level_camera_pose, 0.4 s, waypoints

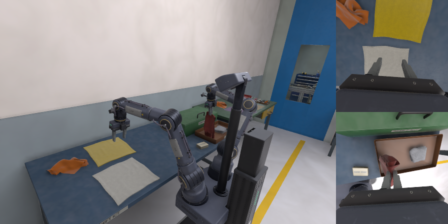R 387 487 1400, 14 98 15, 69 -21 69, 6. L -266 522 960, -9 99 10, 71 0 70, 56. Base. Camera 1523, 2 33 94, 100 -6 0
R597622600514598515569479569006 L434630490491599510571500570056 B500500500

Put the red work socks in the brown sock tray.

R616651621516597516569477569007
